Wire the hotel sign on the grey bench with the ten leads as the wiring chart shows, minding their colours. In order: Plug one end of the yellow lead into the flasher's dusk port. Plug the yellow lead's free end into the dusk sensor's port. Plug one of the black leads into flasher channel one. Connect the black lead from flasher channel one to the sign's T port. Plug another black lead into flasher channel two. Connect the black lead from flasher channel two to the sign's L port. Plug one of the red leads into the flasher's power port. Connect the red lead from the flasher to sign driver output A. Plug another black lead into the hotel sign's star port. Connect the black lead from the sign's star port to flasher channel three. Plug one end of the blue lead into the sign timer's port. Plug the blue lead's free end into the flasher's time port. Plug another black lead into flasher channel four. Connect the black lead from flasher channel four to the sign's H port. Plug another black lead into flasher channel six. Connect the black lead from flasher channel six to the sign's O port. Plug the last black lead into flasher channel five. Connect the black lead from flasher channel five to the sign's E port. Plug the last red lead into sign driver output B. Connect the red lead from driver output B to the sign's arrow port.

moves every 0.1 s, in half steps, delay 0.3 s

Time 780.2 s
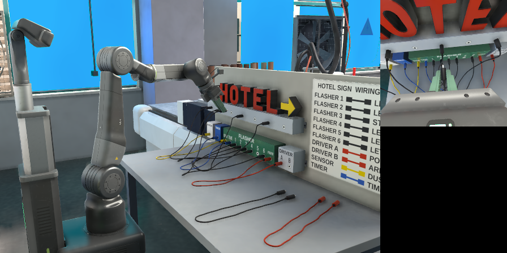C513 R535577648552582524543499410012e433517575

R516528564
R518522547
R517514525
R512506510
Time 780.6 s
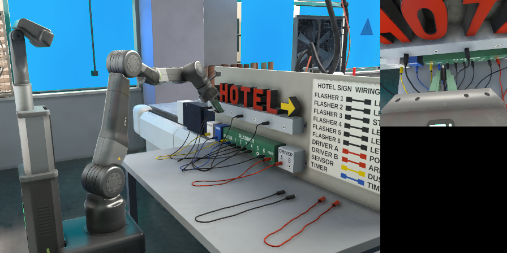C513 R535582667551582525544500410012e439521587

R505500502
hold
R501500497
hold
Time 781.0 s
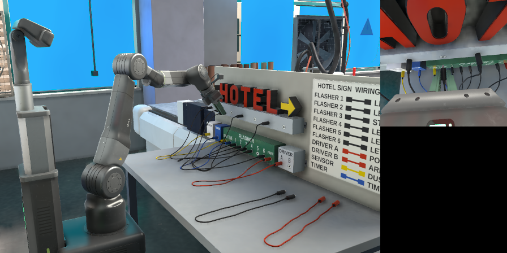C513 R538585673551582526544500410012e443524594

hold
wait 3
R499498494
hold
hold
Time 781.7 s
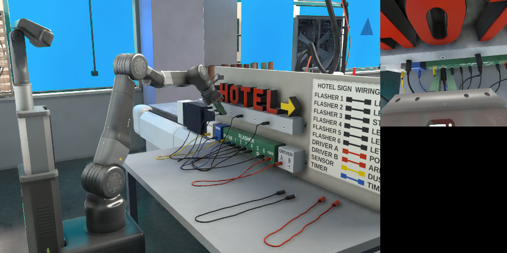C513 R538586673551582526544500410012e443524594

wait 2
R503498501
R509498505
R517498507
R520498508
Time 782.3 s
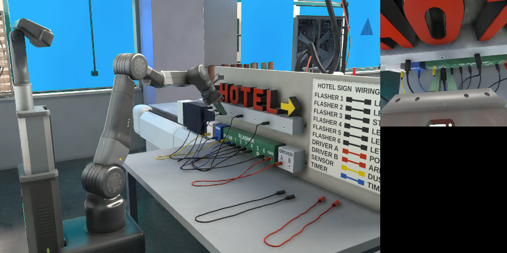C513 R538586672551582526544500410012e443524594

R521498510
R521498510
R520498508501500497500
R522498509
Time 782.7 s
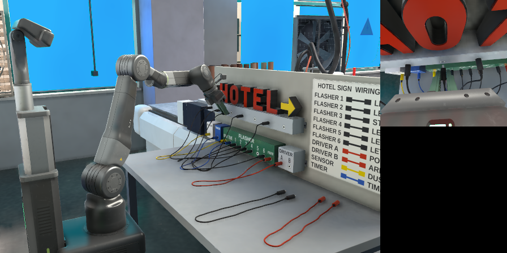C513 R542586674551582525544500410012e446525596

R525498510
R523498511
R521496510504500494500
hold
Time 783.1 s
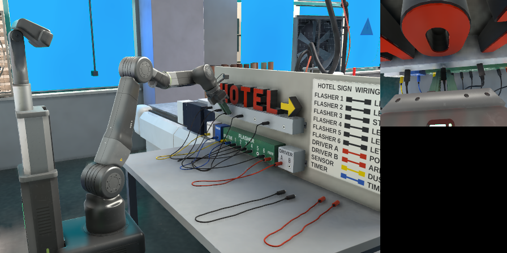C513 R545586676551582525544500410012e448527599

hold
hold
R508496503503500496500
R499498498504500498510
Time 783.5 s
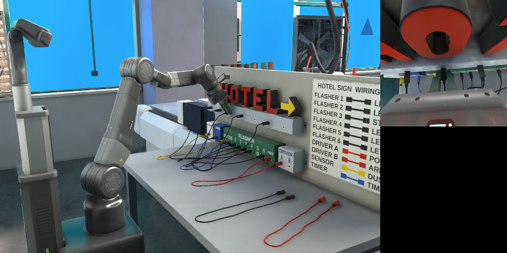C513 R545586676551583524544499410013e449528600

R496498497504500498509
R496498497501500497500
hold
R498496496
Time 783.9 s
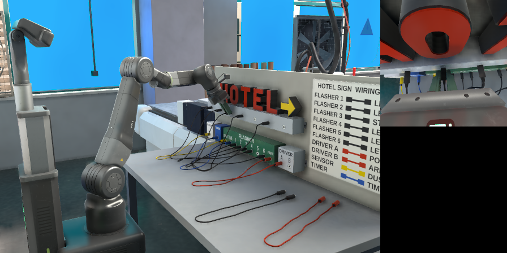C513 R545586676550583525544500410012e449527599

hold
R498498496
hold
hold
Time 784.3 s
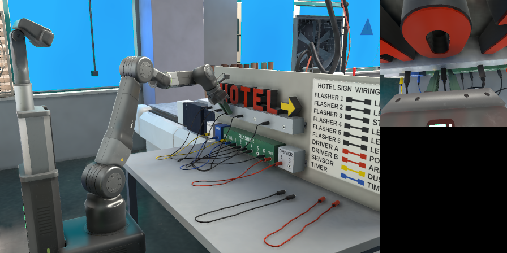C513 R545586676551582525544500410021e448527599

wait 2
R493492495
R484484490
R472474478
R464466467
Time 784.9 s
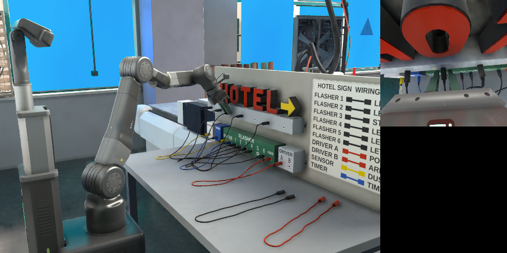C513 R545586676551582525544500410021e448527599

R465470451
R470478434
R486494418
R501508406
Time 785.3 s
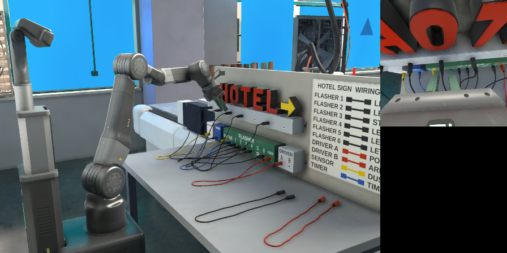C513 R539580670552582525544500410021e443524593

R511520401
R517524398500498500500
R519526397
R519526397
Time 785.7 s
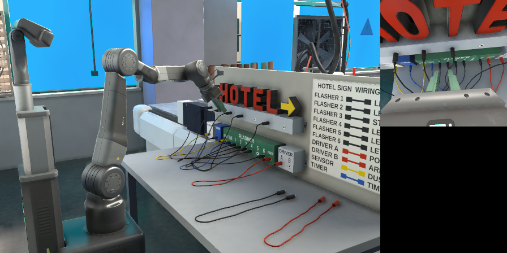C513 R537580652551582526544500410021e436519581

R521526398
R521528398
R520528399
R520526399
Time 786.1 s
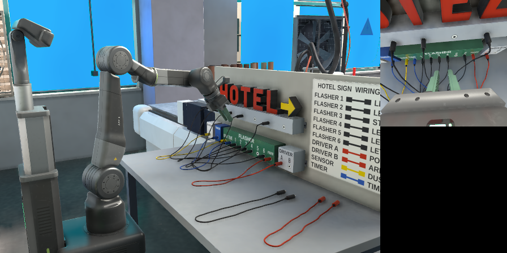C513 R541586629551582526545500411021e433517572

R520526399500498500500
R520528401
R523530402
R527534404
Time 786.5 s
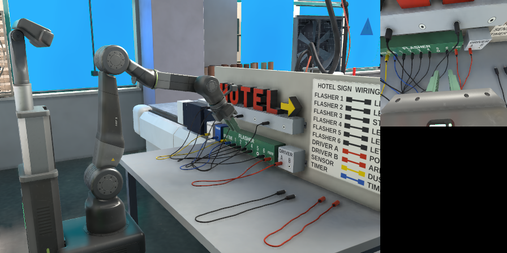C513 R546592607551582527546500411021e431516567

R531540409
R535544412
R535546413
R536550415
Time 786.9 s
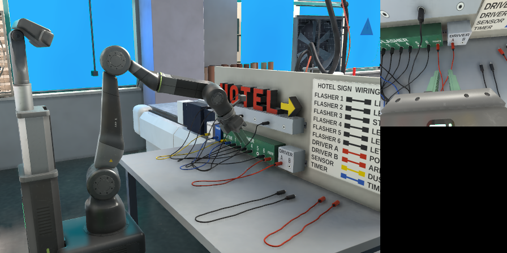C513 R552600585551582527546501411021e435517564

R539552416497498499500
R540550418
R538550428500500500500
R537550439
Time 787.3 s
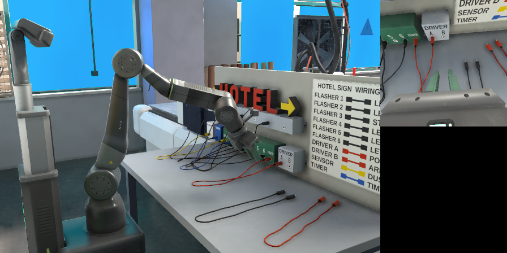C513 R560611566551582527547501412021e447519562

R534546456
R529538472
R519524489
R511514499
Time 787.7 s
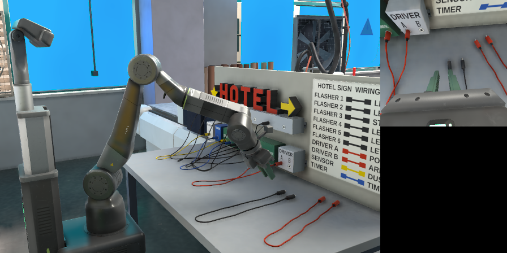C513 R569622551550582528547501412021e461524556

R504506505
hold
hold
hold
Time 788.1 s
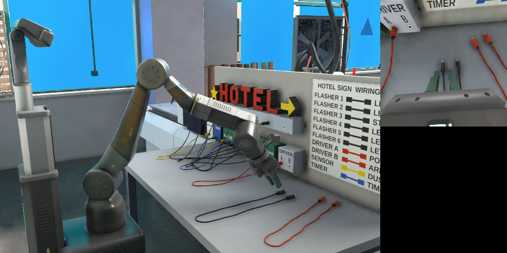C513 R574628548551582527547500412021e469528554

hold
hold
R497498504
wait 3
R504508505
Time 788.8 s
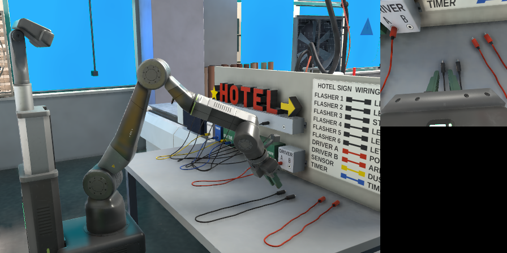C513 R574628549551582527547500412021e469528555

R511520508
R517528512
R517530512
R513524509
R508514507
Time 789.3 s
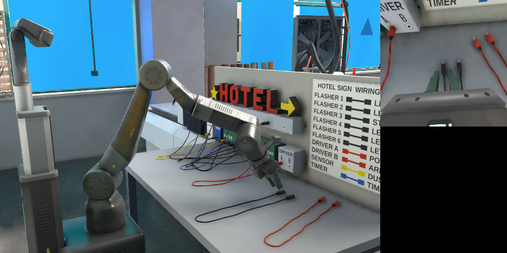C513 R575630550551582527547500412021e471529555

R502506504
hold
hold
R498496501500500500479
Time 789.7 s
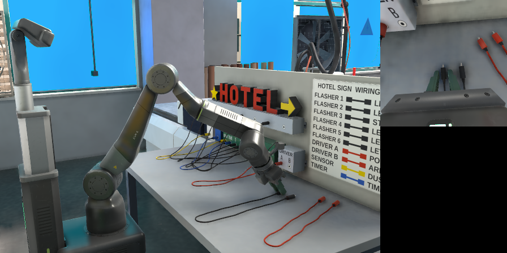C513 R579636552551582527547500412021e476532555

hold
hold
hold
hold
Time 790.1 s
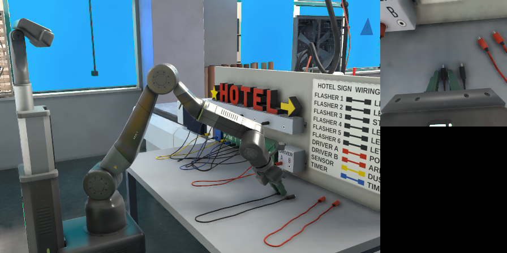C513 R579636552550582527547500412021e476532555

hold
R496488500
R493476499
R488460503
R487444511
R483428524
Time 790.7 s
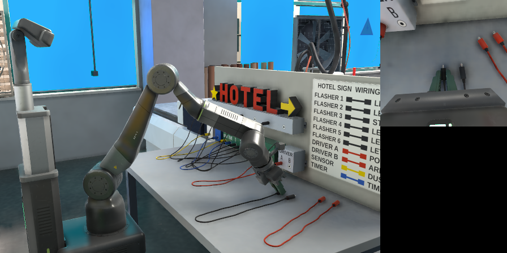C513 R579635552550582527547500412012e476532555

R478420537
R476418552
R475420562500502500500
R468424567
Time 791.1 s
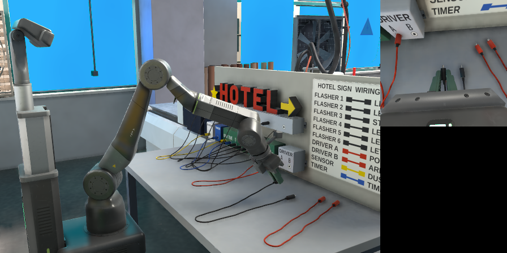C513 R577624554551582527547500412012e468528557

R461430566
R454436565
R445440565
R437448567500500500500
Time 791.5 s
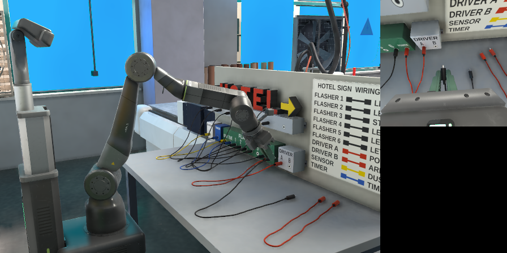C513 R571606567551582527546500411012e456522562

R435456568
R437468571
R440482576
R443498579
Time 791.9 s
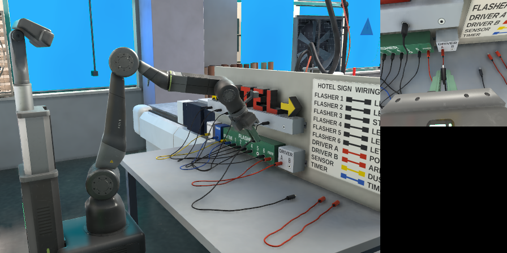C513 R559593582551582526546500411012e440518564

R449512578
R467526574
R488540566501502502500
R516554555
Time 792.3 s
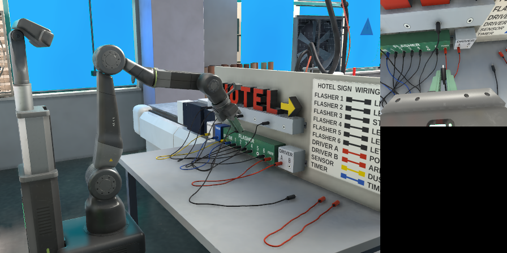C513 R546589598551582526546500411012e429516564

R536564547
R549568541
R554568533
R553564530
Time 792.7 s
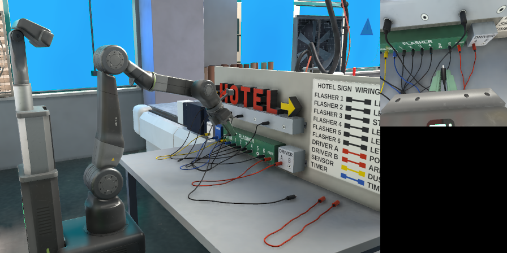C513 R543598613551582525545500411012e432517568

R546558526
R537546520
R526536512
R517522507
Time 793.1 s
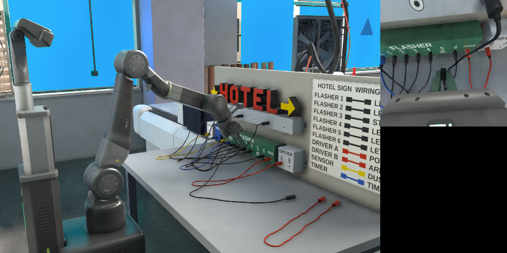C513 R555613621550583526545500411012e448521578

R509512505
R503506501
R500502500
hold
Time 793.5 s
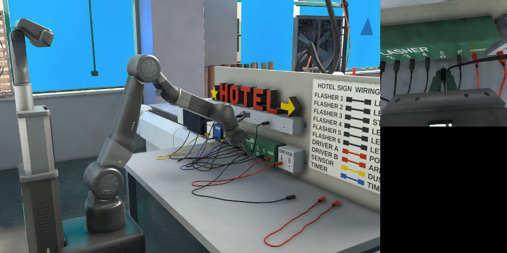C513 R561622625551582526545500411012e457525583

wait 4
R498500496
hold
hold
hold
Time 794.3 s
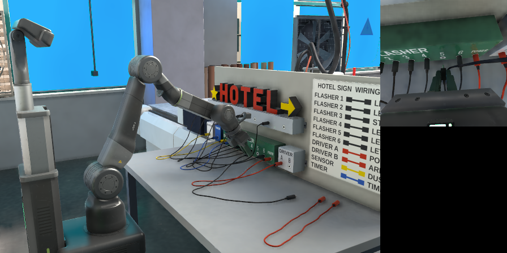C513 R562623625551582526545500411012e458526584

R504498503
R509498505
R515498508
R519498511501502497500
R521498510
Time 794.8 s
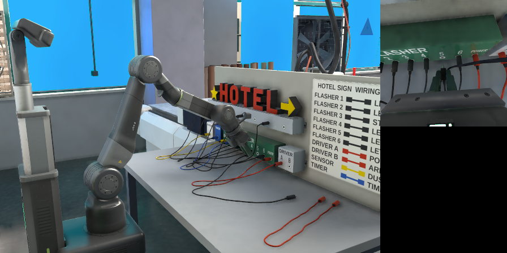C513 R562623625551582526545500411012e458526584

R521498510
R521498510502500499500
R521498512503500496500
R523498511
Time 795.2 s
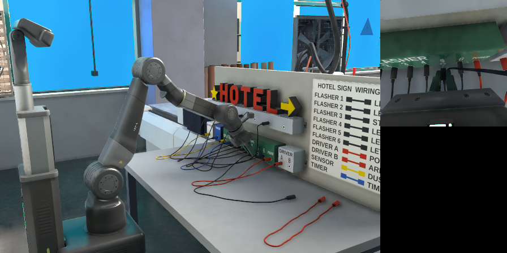C513 R567623627552582525544500410012e461528586

R521498512
hold
hold
R509498505502500495500
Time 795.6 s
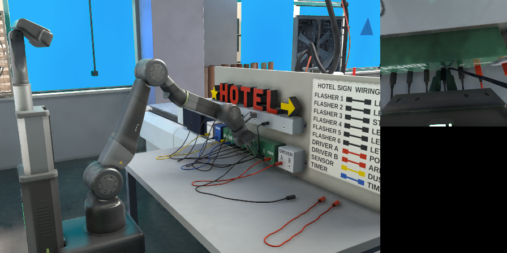C513 R569623628551582525544500410012e464529587

R497498499501500497510
R496498497501500497509
hold
R497498499
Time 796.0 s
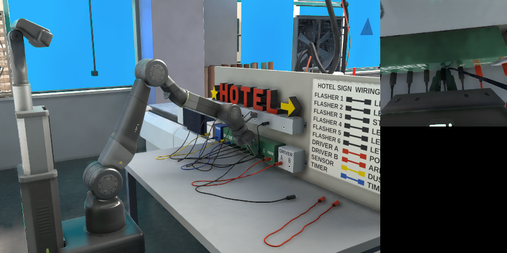C513 R569623628551583525544500410012e464529587

hold
hold
R497498499
hold
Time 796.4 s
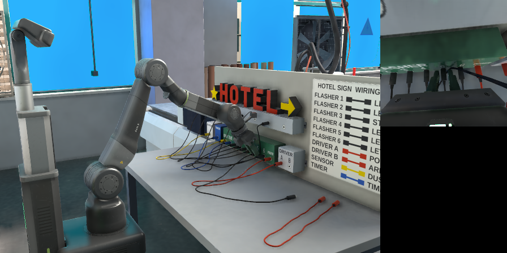C513 R569623628551582525544500410021e463529587

hold
R491492495
R482484491
R471470485
R461456479
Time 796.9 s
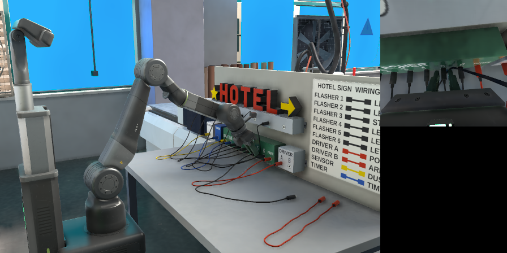C513 R569623628551582525544500410021e463529587

R447442470
R439432463
R437428458500502500500
R441432453
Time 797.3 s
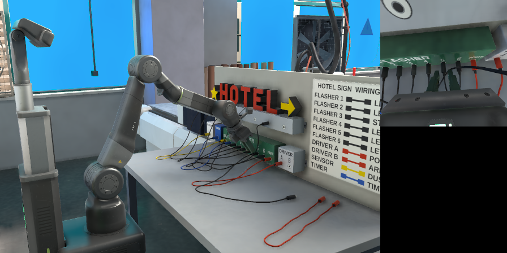C513 R563617625552582525544500410021e456525583

R456444446
R471458436
R490476425500502500500
R507492414
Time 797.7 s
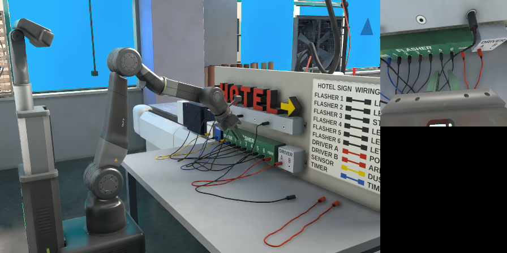C513 R550602616552582525544500410021e439518572

R524508408498502501500
R534518405
R541526406500502500500
R544530407
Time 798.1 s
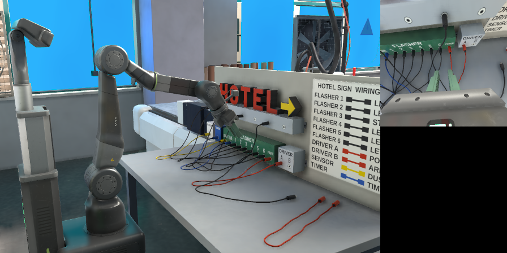C513 R547596600552582525543500410021e432516566

R544534409500502500500
R544540412
R543542414498502501500
R538544414
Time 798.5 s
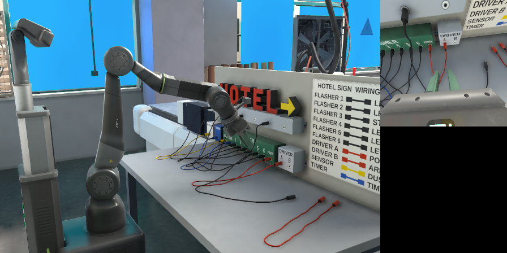C513 R556601579552582525542500409021e439517564

R537544413499502498500
R535544413
R535546422500502500500
R537548435
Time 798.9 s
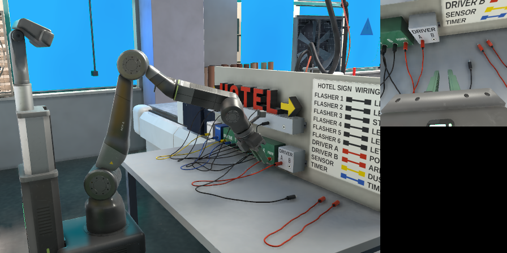C513 R566611560552582524541500409021e453521560

R534544452
R528534471499502498500
R518522487
R511514499
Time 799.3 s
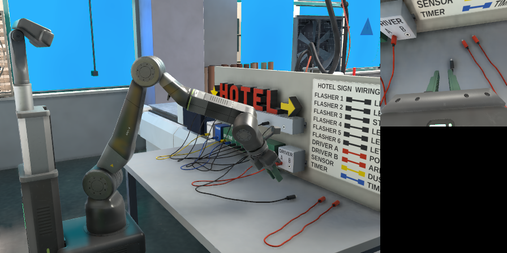C513 R574622542552582524540501409021e466527553

R504508503
hold
R498498501
hold
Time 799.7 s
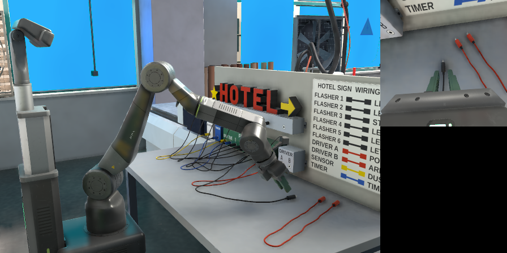C513 R579628538553582523540500408021e473531551

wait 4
R496496502
R497496504
hold
hold
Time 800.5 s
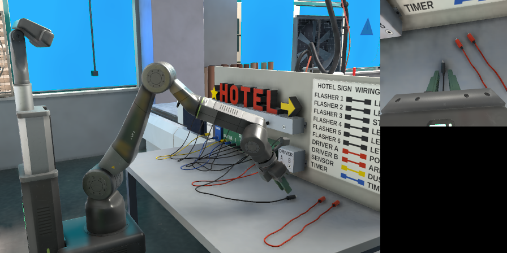C513 R580628538553582523540500408021e473531551

hold
R504508503
R510520506500502500500
R518528509
R519530511
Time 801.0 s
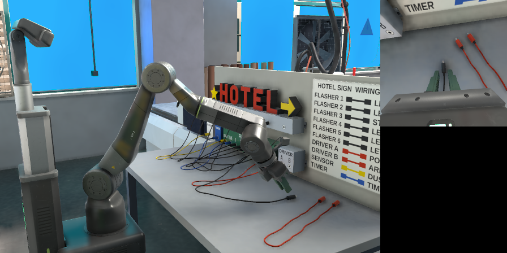C513 R580628539553582523540500408021e473531551

R515522508
R507514505
R502504504
hold
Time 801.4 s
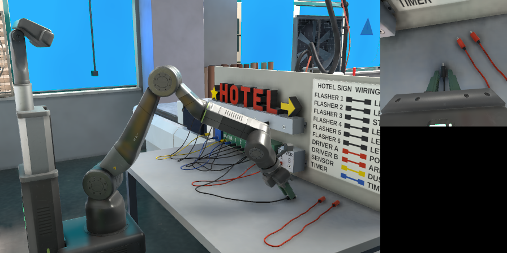C513 R584635540553582523539500408021e478534552

R498498501500500500479
hold
hold
hold
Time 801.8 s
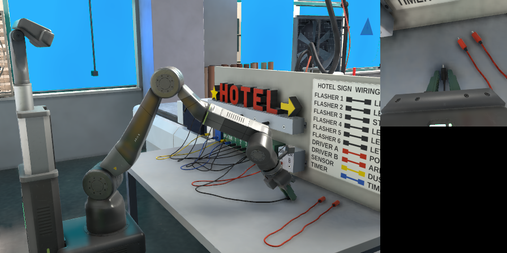C513 R585636541553582523539500408021e480535552

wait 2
R496488500
R493476499
R489458505
R486444513
